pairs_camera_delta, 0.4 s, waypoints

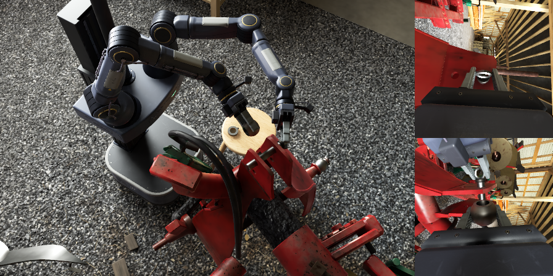R 146 -30 1327, 56 83 -5, 18 -17 -97, 50. L 262 15 1346, -9 89 -45, -2 -46 -89, 37. Camera 2349, -2 -45 -89

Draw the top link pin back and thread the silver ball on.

R: position x=+0 y=-1 z=+0 rotation rx=-0.1 ry=+0.0 rz=+0.0 grip=-10 | L: position x=+22 y=-14 z=+8 rotation rx=+0.1 ry=-0.1 rz=-0.2 grip=-37
